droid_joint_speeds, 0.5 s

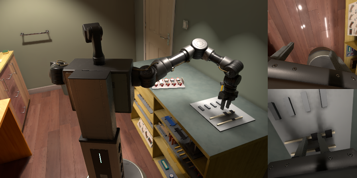R joints 115 49 94 87 68 18 -74, 168 -765 916, 0 0 -100, 43 -90 0, 32. L joints 74 36 -94 79 -74 -10 132, 550 313 735, 0 0 -100, 0 -100 0, 110. Torso joints 695. Camera -863 -307 1650, 85 11 -51, 11 -99 -4

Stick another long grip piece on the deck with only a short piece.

[-0.04, 0.09, 0.07, -0.10, -0.03, -0.01, 0.00, 0.71, 0.00, 0.00, 0.00, 0.01, 0.00, 0.00, 0.01, 0.00, 0.000]
